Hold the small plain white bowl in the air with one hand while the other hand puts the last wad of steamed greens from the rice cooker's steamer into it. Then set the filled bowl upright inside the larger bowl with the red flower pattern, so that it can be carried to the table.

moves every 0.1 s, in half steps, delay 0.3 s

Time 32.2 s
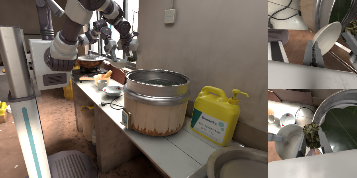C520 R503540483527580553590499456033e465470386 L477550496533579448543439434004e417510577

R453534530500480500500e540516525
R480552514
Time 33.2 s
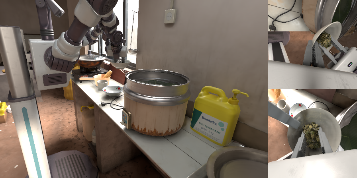C520 R485551494512580558598500480033e472472393 L478551499533579449543439434004e415511579

hold
hold
R496494499500500500507
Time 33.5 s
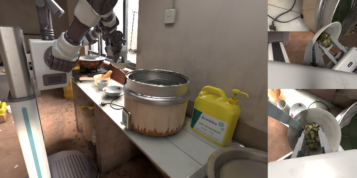C520 R485551494512580558598500480035e473472393 L478551499533579449543439434004e415511579

R496470499
R497442496500500500511 L496498503
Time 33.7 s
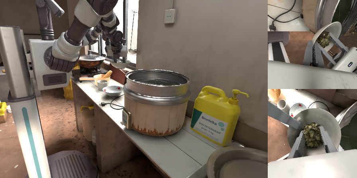C520 R485551494512580558598500480045e473472393 L478551499533579449544439434004e415511579

R497424496 L491510514500494498500
R495426495500500500519 L486524531500486498500
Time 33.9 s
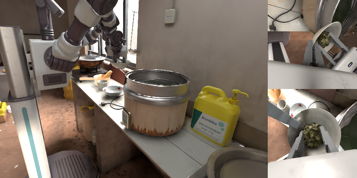C520 R485551494512580558598500480050e472472393 L478551499533579449544439434004e415511579

R496438493500502500500 L479544555498476500500
R500456492500504500529 L472560575498468500500
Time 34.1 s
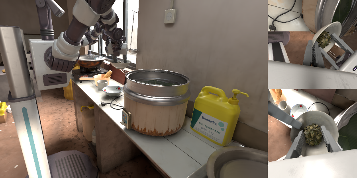C520 R485546494512580558598500480057e470471391 L478551499533579449544439434004e415511579

R504482489500504500500 L468570584500464500500e433546554
R506506489500504500522 L468572584500464500500
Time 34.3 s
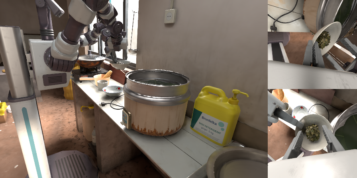C520 R485538493512580558598500480065e466470389 L477554502536579450546439436004e413513581

R508520488500504498500 L468572582500464500500
R506524491500504498500 L467574580500462500500
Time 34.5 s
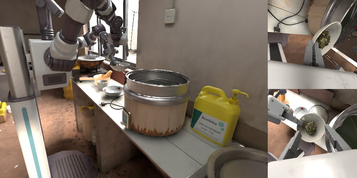C520 R485534492512580558598500479082e464469387 L475559509541579454553439441004e408518586

L466572582500462498500
R498506498 L466572582500462498500
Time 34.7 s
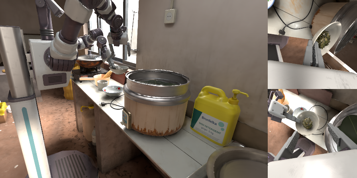C520 R486533491513580558598500478095e464469386 L472565515545579458558439446004e401522591

L464572583500462500500
L466572582500464500500
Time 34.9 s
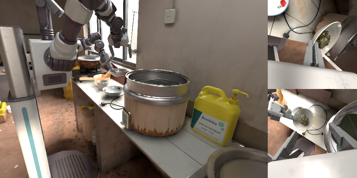C520 R487536490514580558597500476104e465470386 L469574525551579466566439456004e395527595

L466574582500464500500
L466572582500464500500
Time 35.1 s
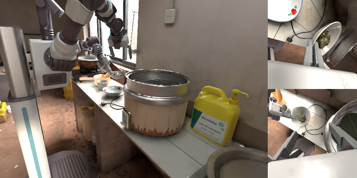C520 R487537490515580558597500476104e465470386 L466582534555579473571438466004e388532598

L467568580502466500500
L469564578502468500500
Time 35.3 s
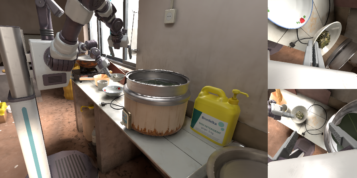C520 R487537490515580558597500476104e465470386 L463587540557579478574439473004e381537600

L473554567502474498500
L478540551500480498500e453518497
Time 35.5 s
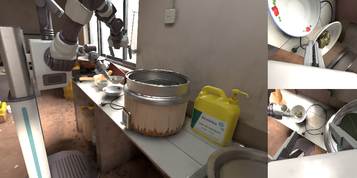C520 R487537490515580558597500476104e465470386 L459597550560579487578439485004e374542601

L488522529500488498500
hold
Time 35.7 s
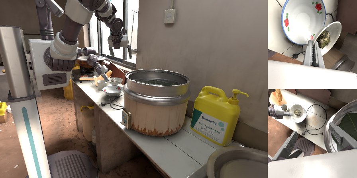C520 R487537490515580558597500476104e465470386 L456604558561579495579439493004e367546601

hold
hold
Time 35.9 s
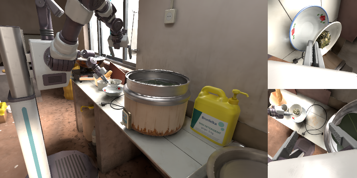C520 R487537490515580558597500476104e465470386 L454607563561579498579439498004e362549601

hold
L498496498500500500500
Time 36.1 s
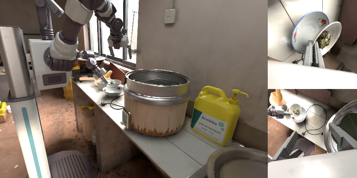C520 R487537490515580558597499476104e465470386 L453610566561579500579439501004e360549601

hold
R499500496
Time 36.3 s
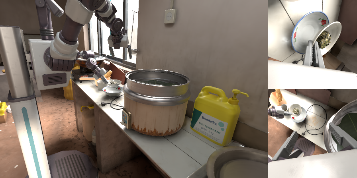C520 R487537490515580558597500476104e465470386 L453610565561579500579439501004e360549601

hold
hold
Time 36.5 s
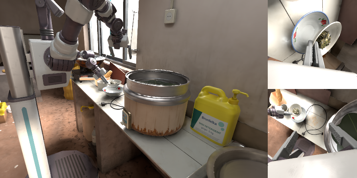C520 R487537490515580558597500476104e465470386 L453609565561579500579439501004e361549601

R497498496
hold
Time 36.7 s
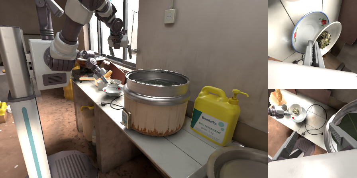C520 R487537490515580558597500476104e465470386 L453610565561579500579439501004e361549601

hold
L502524489
L503554483
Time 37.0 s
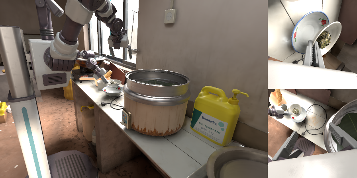C520 R487537490515580558597500476104e465470386 L453610565561579500579439501004e361549601

L501572484
L500570490
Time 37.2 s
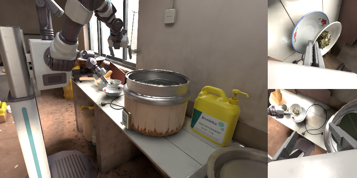C520 R487537490515580558597500476104e465470386 L453609565561579500579439501004e361549601

L498558492
R498498498 L499540494
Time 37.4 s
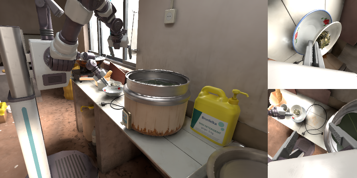C520 R487537489515580558597500476104e465470386 L454615564561579500579439501004e361552600

L498520498
hold
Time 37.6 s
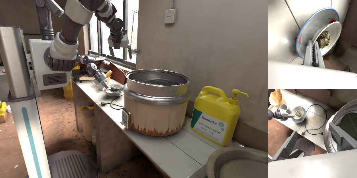C520 R487537490515580558597500476104e465470386 L454620563561579500579439501004e361557599

hold
hold
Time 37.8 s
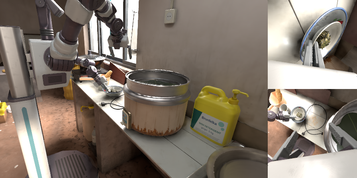C520 R487537490515580558597500476104e465470386 L454626563561579500579439501004e360561598

hold
hold
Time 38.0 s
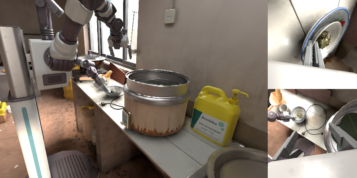C520 R487537490515580558597500476104e465470386 L454628562561579500579439501004e359561598

L500500498
L499502496
L501502496
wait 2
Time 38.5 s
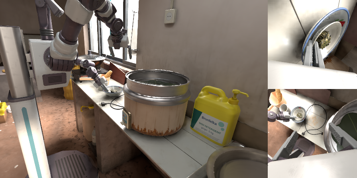C520 R487537490515580558597500476104e465470386 L454628562561579500579439501004e359561598

hold
L502500498500500500510
